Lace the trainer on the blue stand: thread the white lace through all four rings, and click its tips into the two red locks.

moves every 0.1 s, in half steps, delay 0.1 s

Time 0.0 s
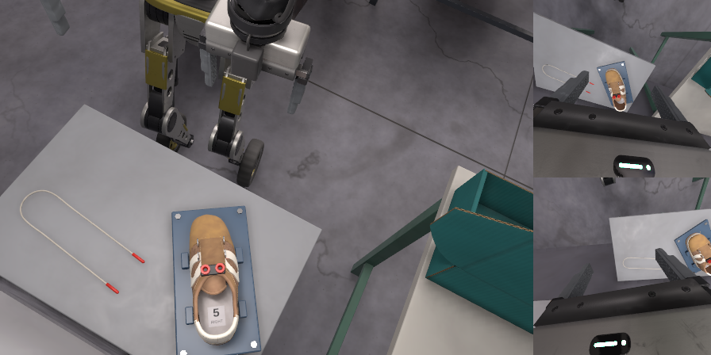C566 R423626364500600500594500466110e375577416 L507624333500600500594500466110e565576375

hold
B501500504
B504500514
B508500528
B511500543
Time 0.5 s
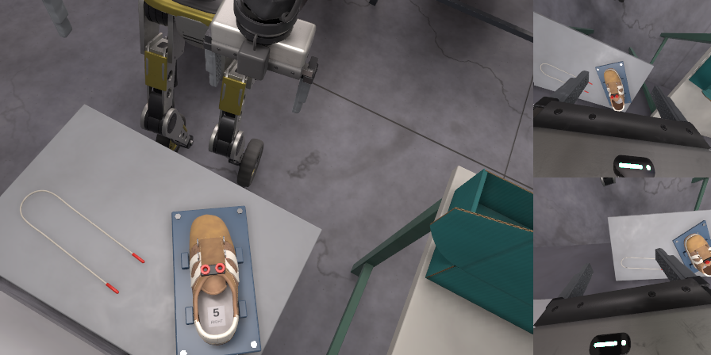C566 R426625360500600500595500470110e375577411 L511623333500600500596500470110e567576377

R501500497 L502502499 B514501555
R504500499 L503500501 B517501563
B519501570
L502500499 B520501574
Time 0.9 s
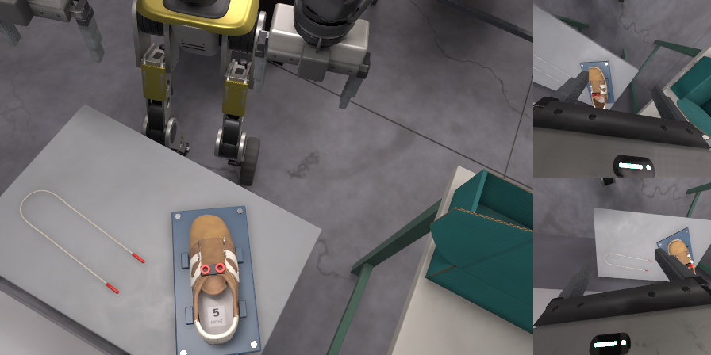C566 R440625348500600500599500485110e380577393 L527624334500600500599500485110e575576385

B520502575
B519502572
B518501567
B516500559
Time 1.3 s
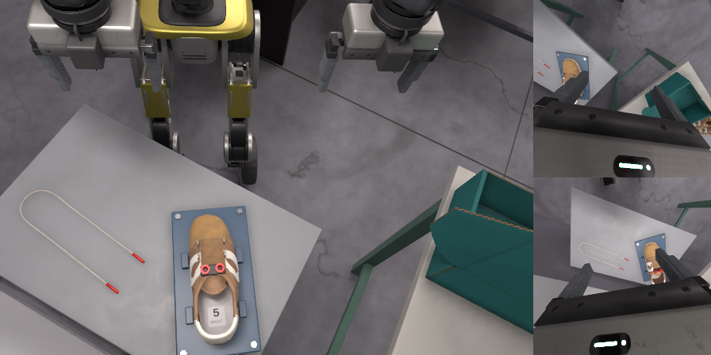C566 R461626334500600500600500507110e393577365 L549624340500600500600500507110e585576400

B513500549
R498500501 B510501536
L500500500 B506501522
R498500501 L497500499 B502500509
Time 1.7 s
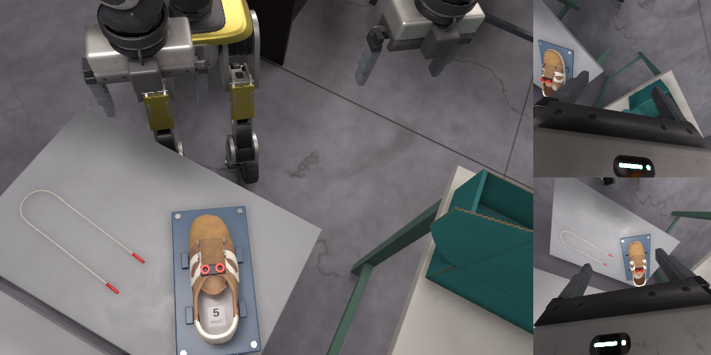C566 R475626327500600500598500520110e405577348 L562624345500600500598500521110e590576411

hold
R496500501
hold
hold
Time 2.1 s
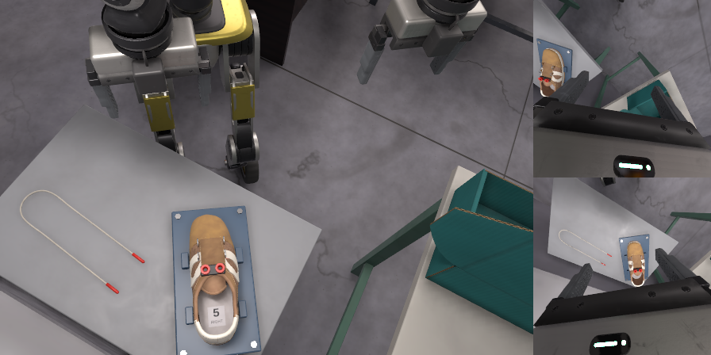C566 R475626328500600500598500521110e406577346 L562624345500600500598500521110e590576412

hold
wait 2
L504500501498496501500
L514502504497490503500
L526502508495482504500
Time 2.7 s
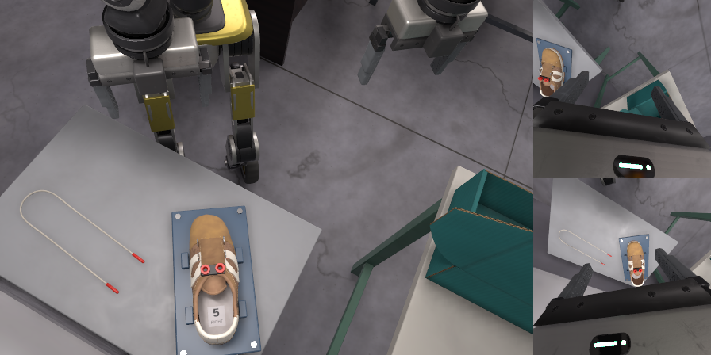C566 R475626327500600500598500521110e406577346 L562624345500600499597500522110e590576412

L537504511492472507500e517512538
L545508514489464510500e521518550
L551516519488458515500e527532556
L551524521488452521500e531544561
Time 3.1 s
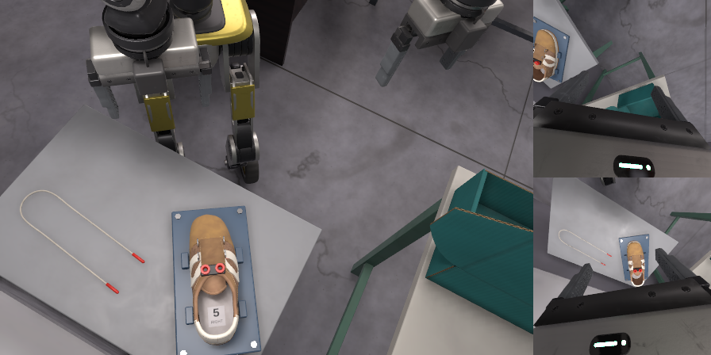C566 R475626327500600500598500521110e406577346 L570625348496600493591507541110e594579420

L547532520487448525500e534558562
L537540517489446529500e533570561
L523548511491448535500e529578554
L505554503491450541500e526590544
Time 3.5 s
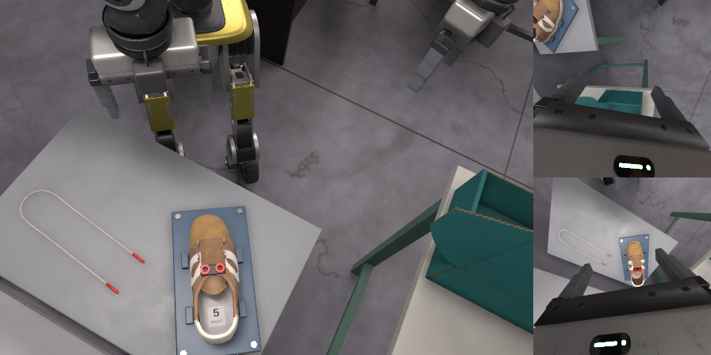C566 R476626327500600500598500521110e406577346 L580631352482596480567527569110e601591433

L483556493492456545500e523604530
L461556484495462548500e517606513
L439550474498468551500e513604494
L417540467500476551500e505602477
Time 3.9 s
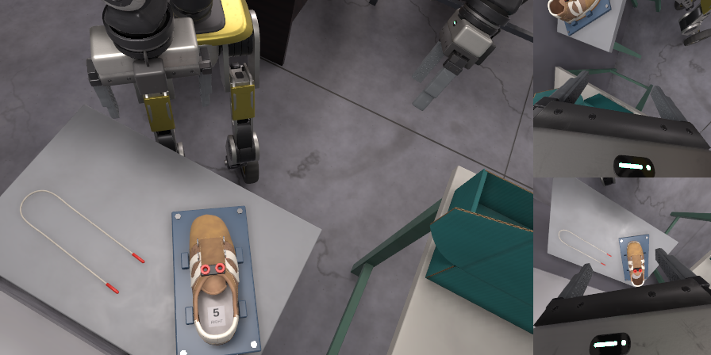C566 R476626327500600500598500521110e406577346 L577643351461585465528547584110e606612440

L401528464503484547500
L388512464502492544500
L383504468505496540500e490572444
L386494475506500536500e487556443
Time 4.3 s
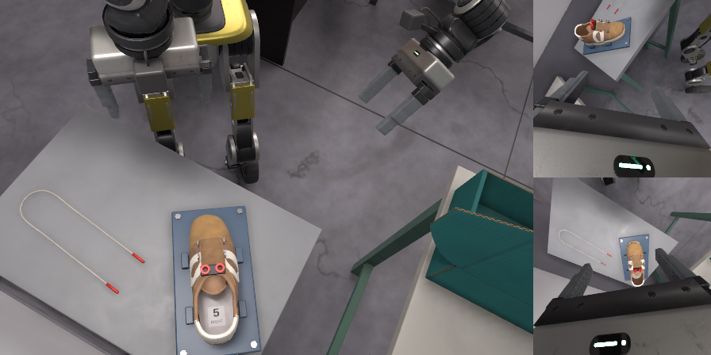C566 R476626327500600500598500521110e406577346 L556649343439568460499551586110e606634433

L393486483506504532500e485546442
L404484490506506525500e483538444
L418484496505508520500e486526454
L436486498503506514500e487518462
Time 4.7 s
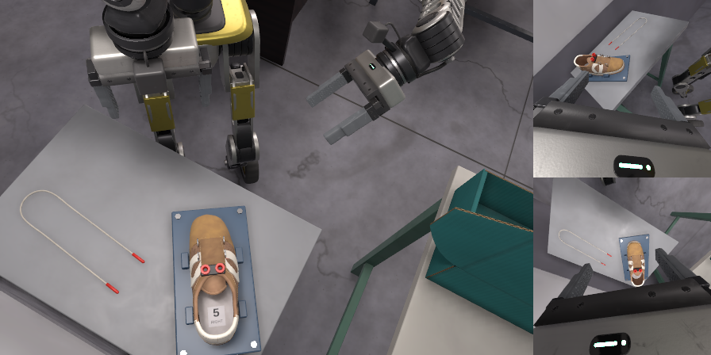C566 R475626327500600500598500521110e406577346 L533647339424554464490545589110e603644420

L458490501503504509500e492510475
L477494501e496504489
hold
hold
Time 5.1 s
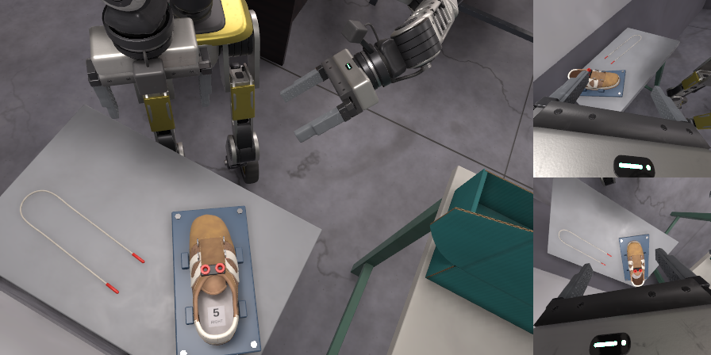C566 R475626327500600500598500521110e406577346 L523645339419548468489542590110e601647414

hold
R495516491500516500494 L493506485500502500493
R488534483500532500489 L483514474500502500485
R487542479500538500500 L478516467
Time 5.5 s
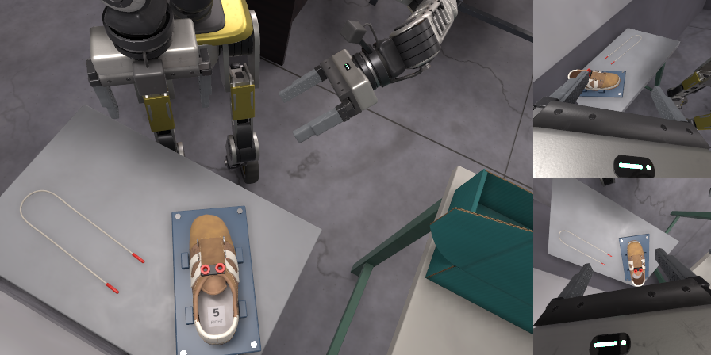C566 R475627327500600500599500517106e406577346 L522645338418548468490542590106e600648413

R485540482500538500494 L478516467500498500493
R487538481500538500500 L478514467
R487538479500538500495 L480516467498500501493
R487538479500536500500e493506498 L480516467
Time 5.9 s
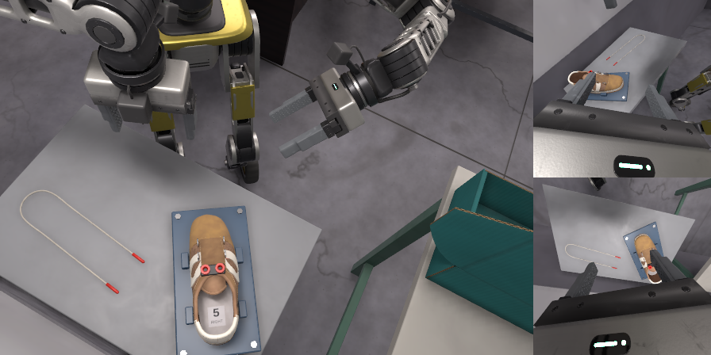C566 R472635323500600500599500488093e404580345 L518649331418548468490542590088e596651405

R487540481500536500494e494504500 L478516467500500500492
R487538481500538500500 L478516467
R485540482500538500495 L478516467500500500493
R485540480500538500500 L479516469
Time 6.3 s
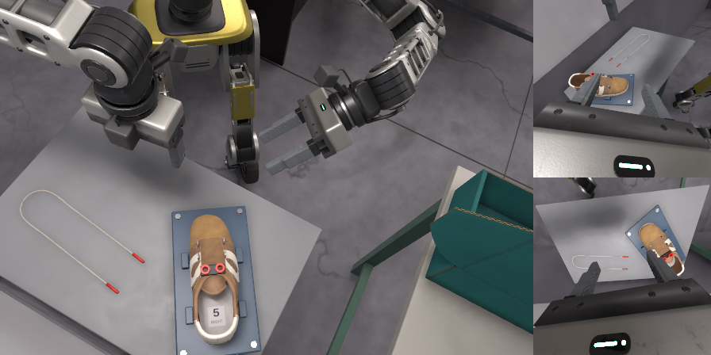C566 R469645318500600500591500458077e402583344 L513653323418548469490542590066e591655397

R487538481500536500494 L479516469500500500493
R487538479498536501500 L480516467
R487538479497538499495 L480514467500498500492
R487540481499538498500 L479516469
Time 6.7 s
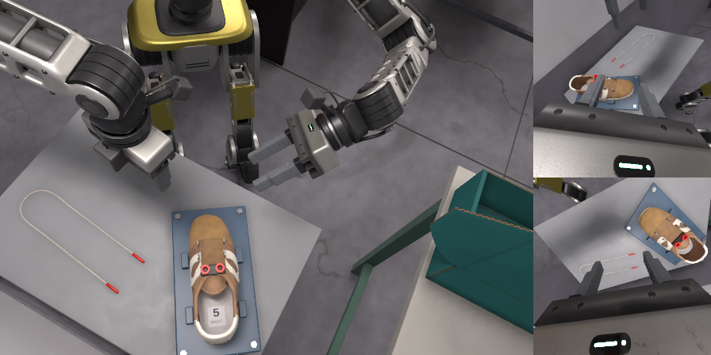C566 R466653313499600500576500435066e401585342 L508656316418548469490542590051e586657391

R487540481500538500494 L479516469498500501493
R487538481500538500500e504506494 L480518467
R487538481500536500495 L481520468500500500493
R487538479500536500500 L482520470
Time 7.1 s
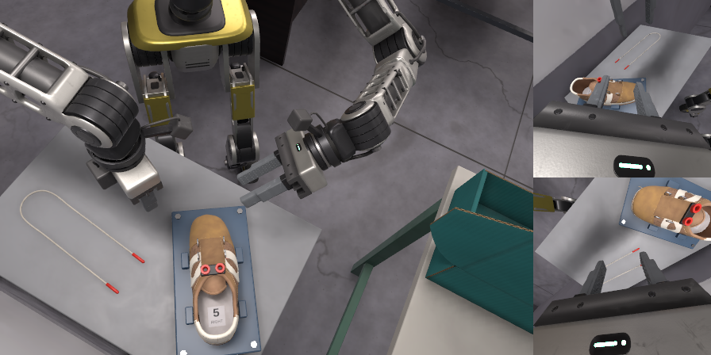C566 R464661310500600500557500418060e401587341 L504659310418547469490543590044e582658387

R485540480500538500494 L483522474500500500494
R487540481500538500500e494528489 L486524477
R487540481500538500495e494530489 L487526481500498500496
R487538479500538500500e497526491 L488526483
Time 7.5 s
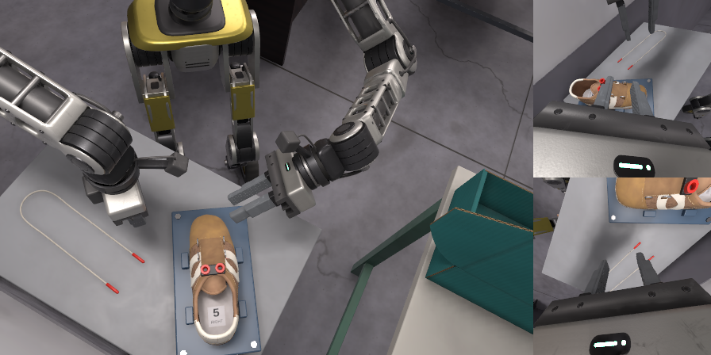C566 R461671305500600500529500404044e401593339 L500665303418548469490542590027e576660382

R487538481498538501495e497526491 L491526486500500500496
R488540483498536501500 L494526489
R488540483500536500495 L496526493
R488540483500538500500e499534490 L496522495
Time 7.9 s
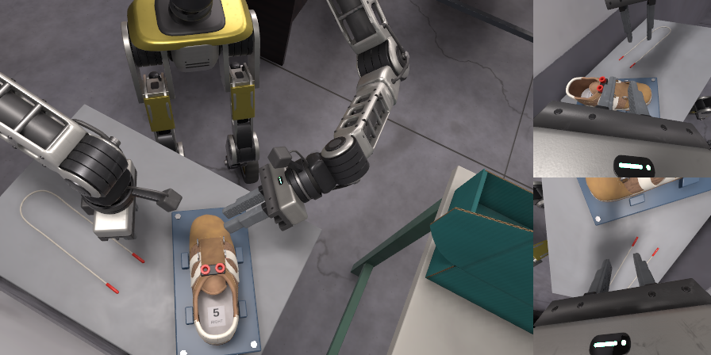C566 R458678302500600500504500400039e401597337 L499670301418548469490542590023e574661381

R491540486500538500495e495538491 L496520495500500500496
R491540486500538500500e500526494 L496518495
R492538488499536498497 L499516496
R492540490500536500500 L499512496
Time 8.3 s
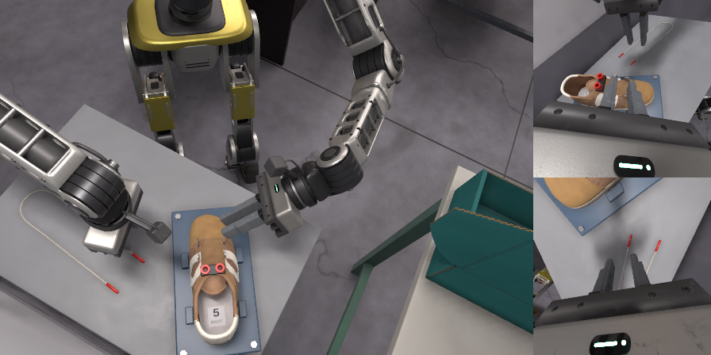C566 R456688298500600500473500404026e401604335 L498675299418548469490542590019e572663381

R492540490498536501497e498532494 L497510497500500500497
R495536491498534501500e496534495 L497510499
R496530493500528500500 L499508498
R497520497500518500500
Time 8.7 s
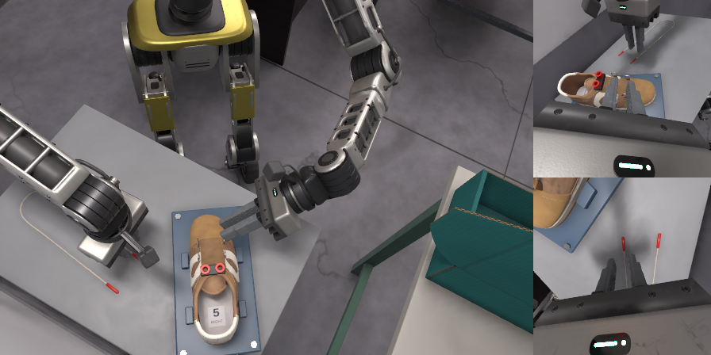C566 R454695296500600500452500413023e401609334 L497677299418548469490542590016e571664381

R499512498500510500500 L499502498
R500506500500506500500
hold
hold
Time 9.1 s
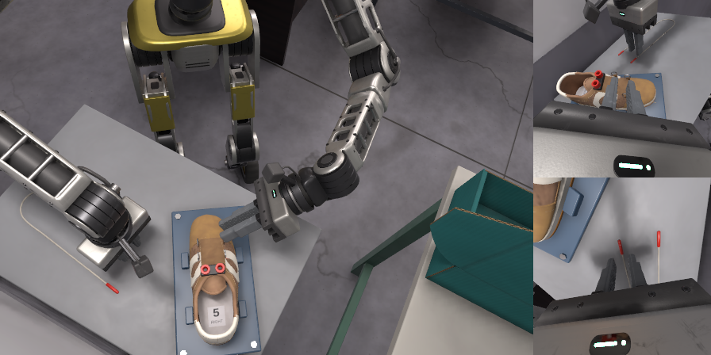C566 R454698296500600500443500418023e402611334 L497677299418548469490542590016e571664381

R500500500
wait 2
Re496512499
Re484524503
Re479538505
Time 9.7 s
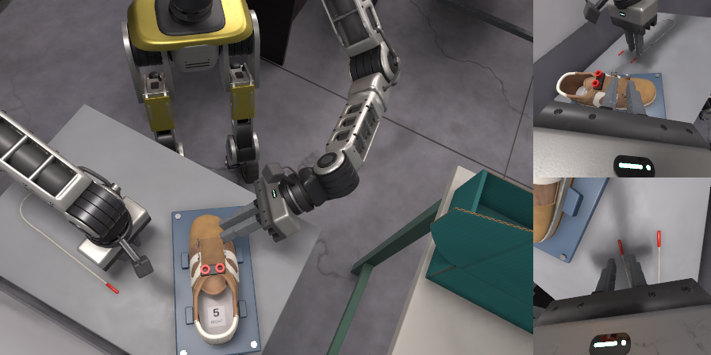C566 R454698296500600500443500418023e401612334 L497677299418548469490542590016e571664381

Re480544505
Re483546506 Le500498500
Re484546508
Re488550508
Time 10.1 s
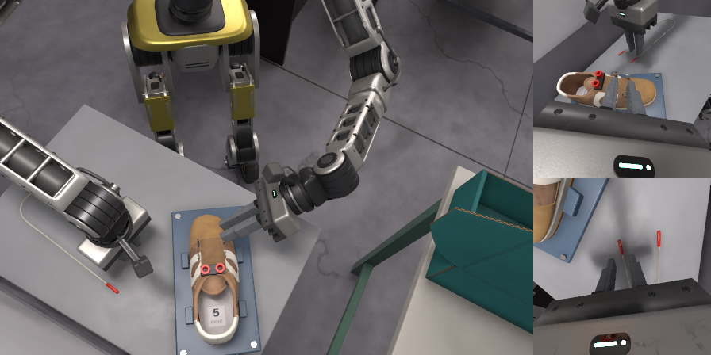C566 R454698296500600500443500418023e398621334 L497677299418548469490542590016e571664381

Re492544507
Re494546508
R500502500e495548510
Re498532507
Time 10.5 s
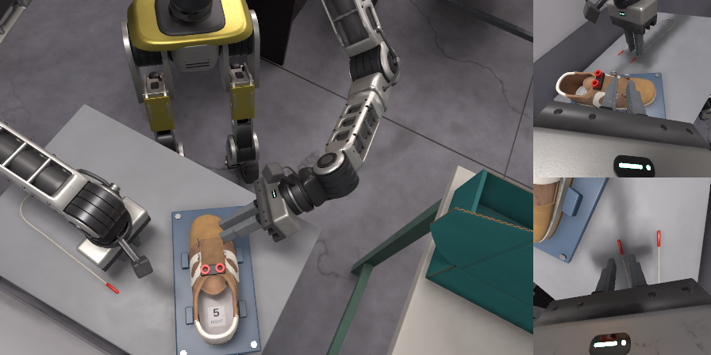C566 R454698296500600500443500418023e396631336 L497678299418548469490542590016e571664381

hold
hold
hold
R500516500500500500494
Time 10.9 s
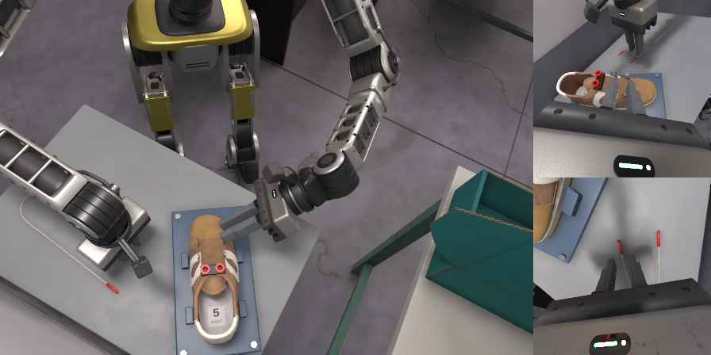C566 R454698296500600500443500418023e395635337 L497677299418548469490542590016e571664381

R501532497500502500493
R501534497
R502524499
R500516500
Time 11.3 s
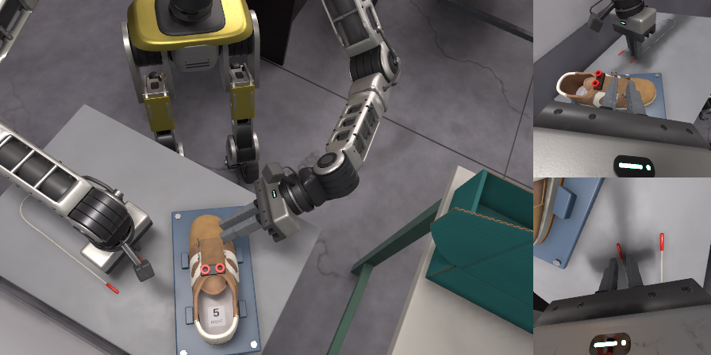C566 R454704295500600500442500418016e397638337 L497677299418548469490542590016e571664381

R498510501
hold
R500502500
R500502500500500500484
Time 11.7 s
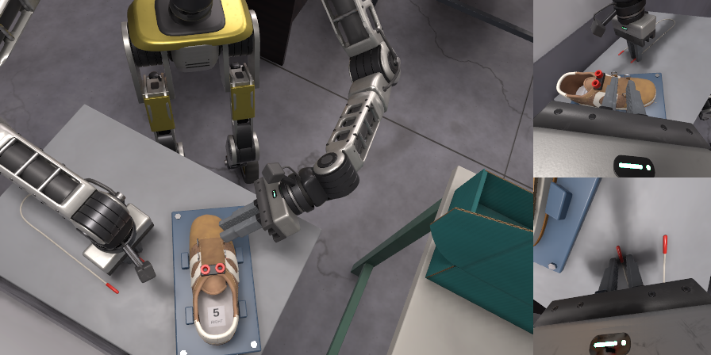C566 R454705295500600500442500418016e397638337 L497677299418548469490542590016e571664381

hold
hold
hold
hold
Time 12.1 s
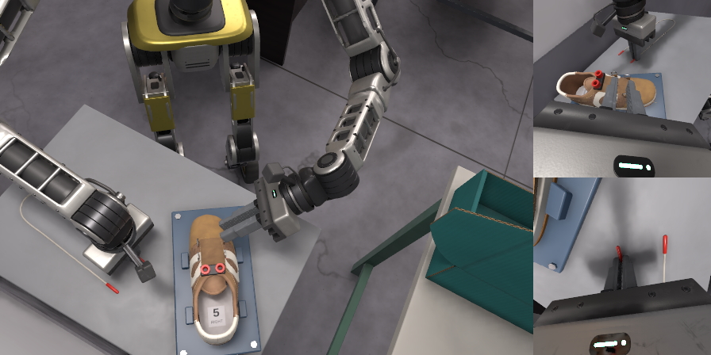C566 R454705295500600500442500418004e397638337 L497677299418548469490542590016e571664381

hold
R506464500492488501500 L500504500
R515430499485476499500 L500506500
R521428499480470498500 L501506502
R523452499481468500500 L498506501
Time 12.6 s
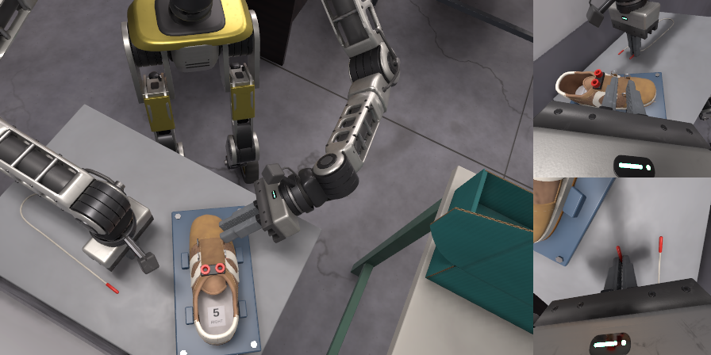C566 R456698295500600494449495414004e395635337 L497678299418548469490542590016e571664381

R525470498480468498500 L500506500
R527480499480468496500 L500506500
R527484499479468494500 L500504500
R527488499481470494500
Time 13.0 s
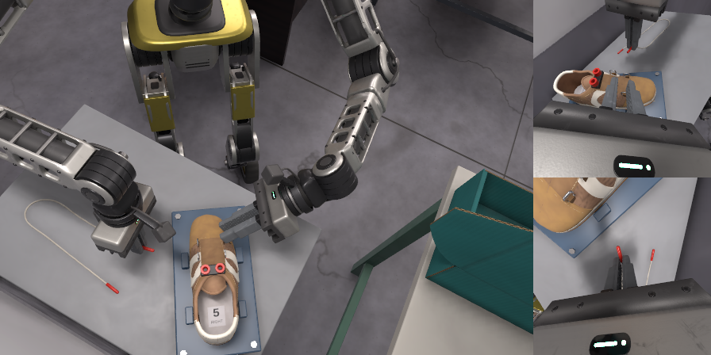C566 R461690295505598480471482406004e393632337 L497679299418548469490542590016e571664382

R528492497481470494500 L500504500
R529496499480468492500
R534498499482468491500
R538502500482470491500 L498500501
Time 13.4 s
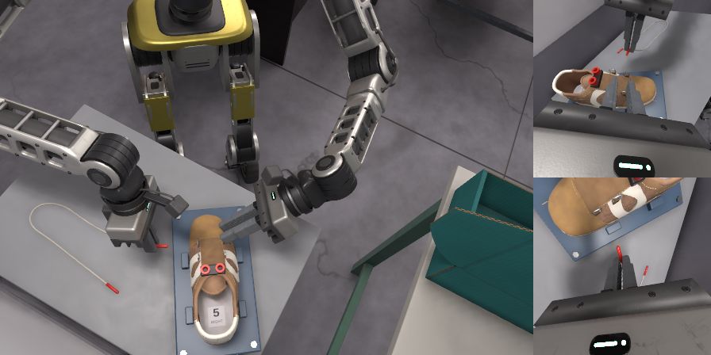C566 R468688295518593467494468406004e391633339 L497680299418548469490542590016e570665382

R542508500485474492500
R542510500489480493500
R534508499494488494500
R521506499497494497500
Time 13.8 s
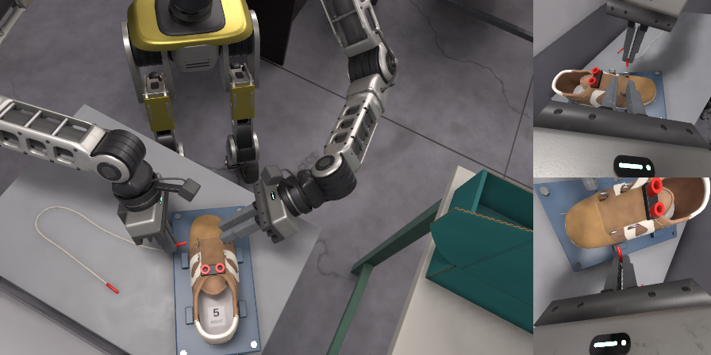C566 R476690295528589463508459409004e392635338 L497680299418548469490542590016e570665382

hold
R503500501
R503500501
R502500499500498500500
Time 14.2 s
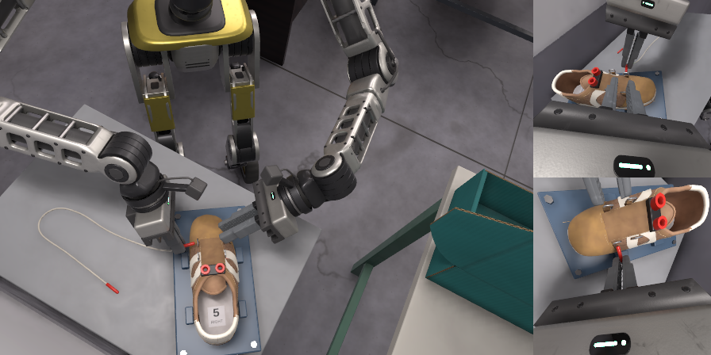C566 R478690295530588462510458410004e394636338 L497680299418548469490542590016e570665382

hold
hold
hold
R507500502 L478512499
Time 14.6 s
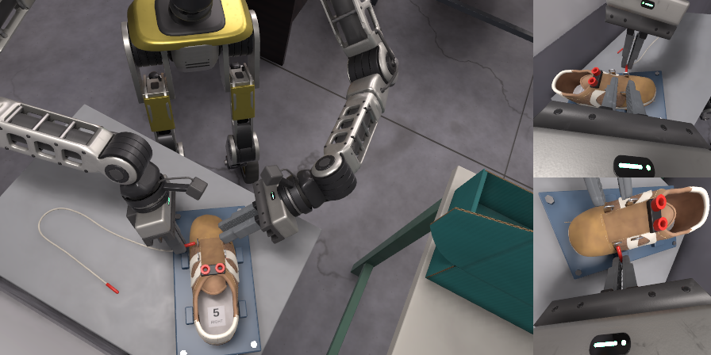C566 R479690295530588462511458410004e394636338 L497680299418548469490542590016e570665382

R514500504499502503500 L457522498
R516498505 L454526496
R516496503 L469520496
R516496503 L482514498
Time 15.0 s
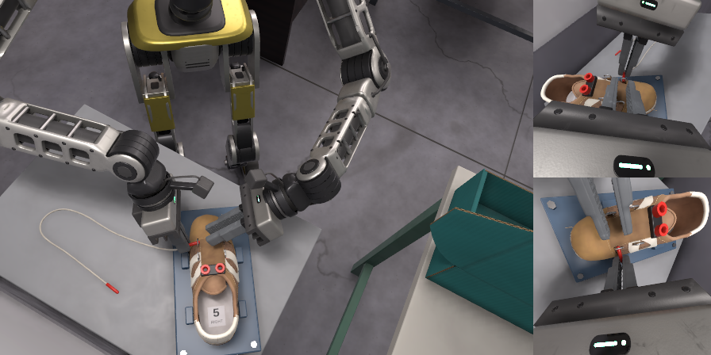C566 R481690295529588462510457410004e396636337 L490684298418547469490542590016e566666380

R514496504 L489510498
hold
hold
hold
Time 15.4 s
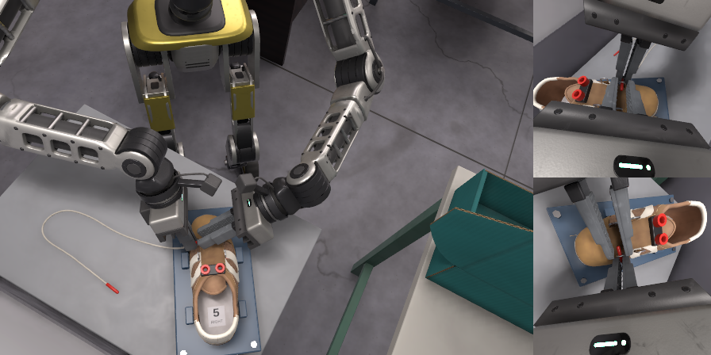C566 R483689296529588462510457410004e398636336 L488686298418548469490542590016e564667380

L500500500500498500484
hold
hold
L502500499
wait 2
R500500500500500500511
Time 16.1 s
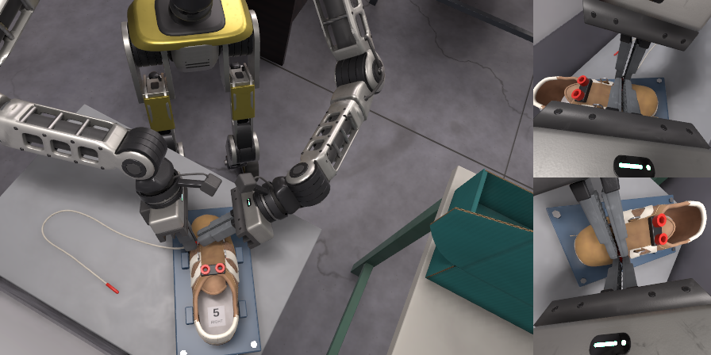C566 R484689296529588462510457410004e398636336 L488686298418548468490542590005e564667380

hold
hold
hold
R501492504 L510498503
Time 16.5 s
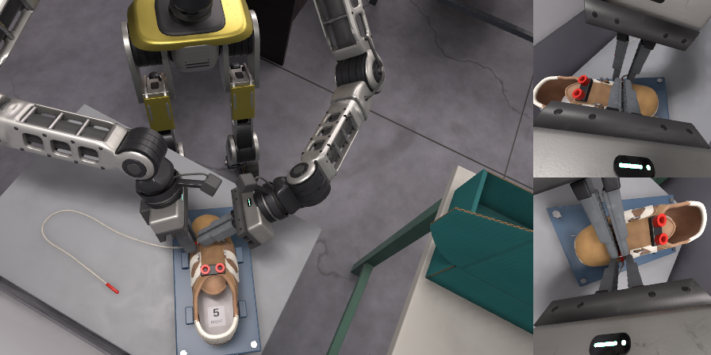C566 R484689296529588462510457410015e398636336 L488686298418548468489542590005e564667380

R502474512501500502500 L530492509
R510464518499502504500 L537486511499504504500
R525466517499504511500 L527480512498508513500
R532482512500506513500 L514482510498508518500
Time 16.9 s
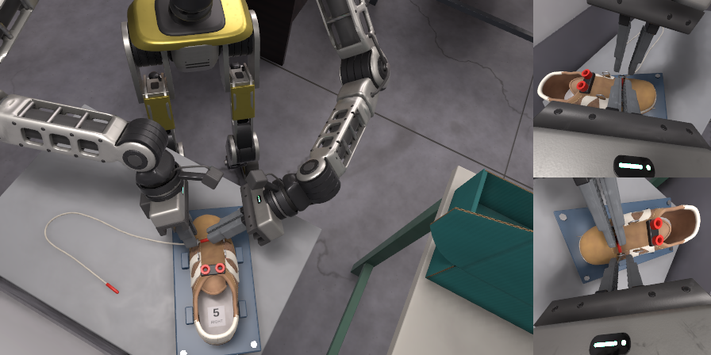C566 R484685298528588461510457410015e399634335 L493684299417547468490543590005e568667382

R529494505499506511500 L506488506498506513500
R519504500499504509500 L503492503500504506500
R509508495
R503510495
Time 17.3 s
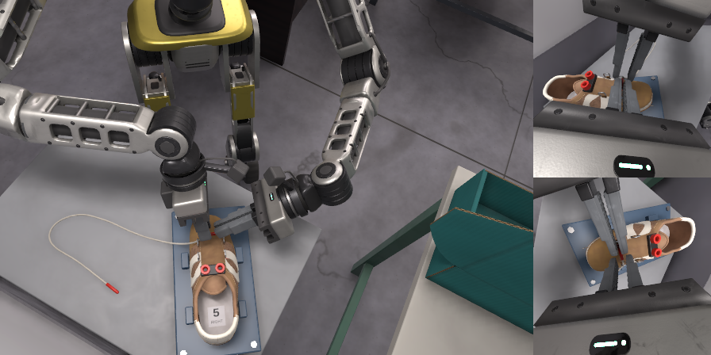C566 R490683300518590460511458410015e409632332 L495681301412538472490543590005e568669383

hold
hold
R500500500500500500484
hold
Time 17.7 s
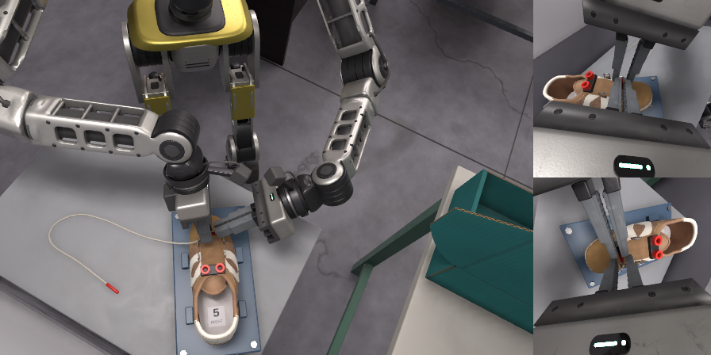C566 R490684299518590460511458410015e409632332 L495681301412538472490543590005e568669383

hold
hold
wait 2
L500500500501500502511
hold
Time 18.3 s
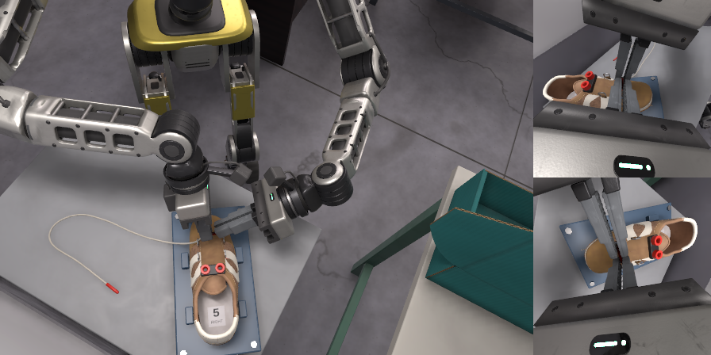C566 R490684299518590460510458410004e409632332 L495681301412538472490542590015e568669383

L500500500500500500500
hold
L515500501499502503500
L547502501499504511500
R500500500500502506500 L561506498499508517500
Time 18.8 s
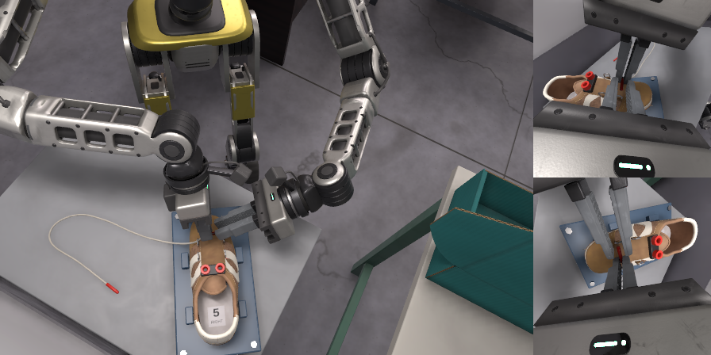C566 R490684299518590460510458410004e409632332 L497681301411536473490543590016e568669384

R499502498498508518500 L547510495497510522500
R499504498496514527500e551478489 L526508495497510522500
R497506497498516530500 L516508497499506515500
R497504499497514528500 L508502497499504509500
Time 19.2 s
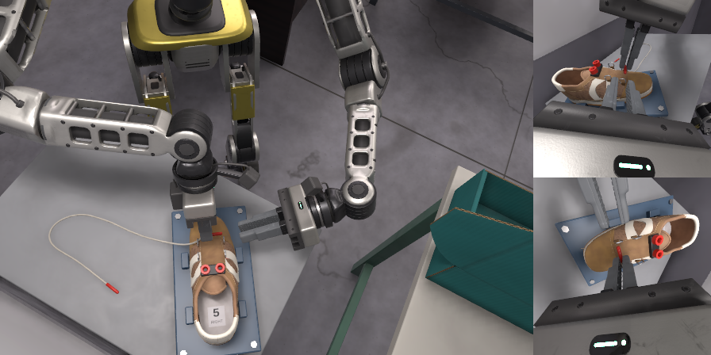C566 R490685299506591458510458410004e415630331 L506683300405524478490542590016e566670384

R497506499498510524500 L504500499
R499506496497506516500 L500500500
R501508496498504507500
R501506496
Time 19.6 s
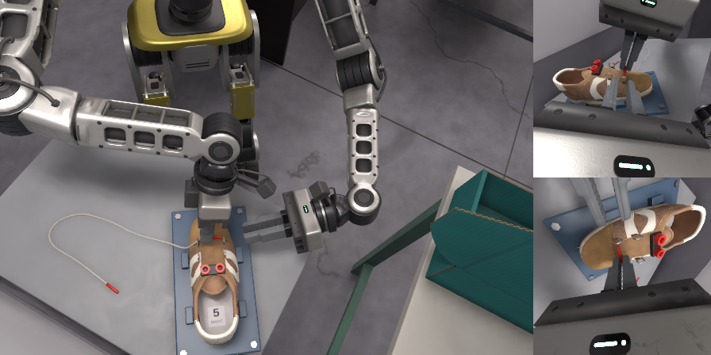C566 R490686298486589456511457410004e426629330 L507683300404520480490543590016e565670383

hold
R500502500
hold
hold
hold
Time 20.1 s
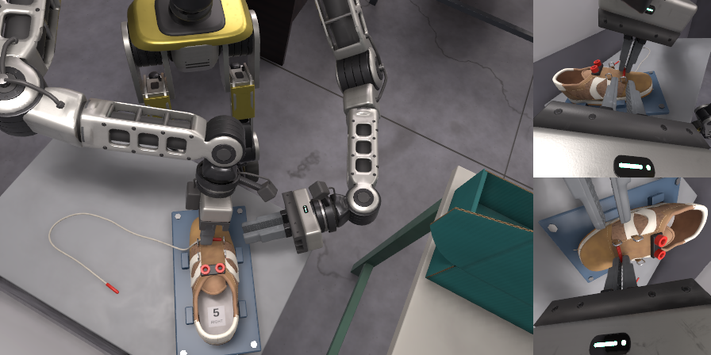C566 R490687298486589456510457410004e426629330 L507683300404520480490543590016e565670383

R506502500501498497500 L484508497
R515504501502496493500 L469516496
R520504502502494489500 L467516496
R519504500502494487500 L476510498
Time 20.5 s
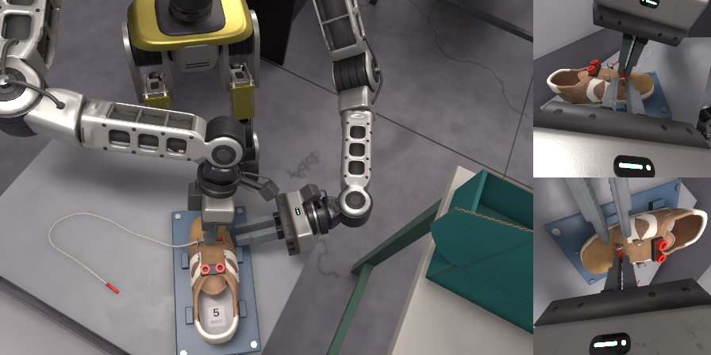C566 R492688298490590457510458410004e426629330 L503685299404520480490543590016e563671382

R515504499501494489500 L485506499
R509502501499496492500 L489504499
R504500501
hold
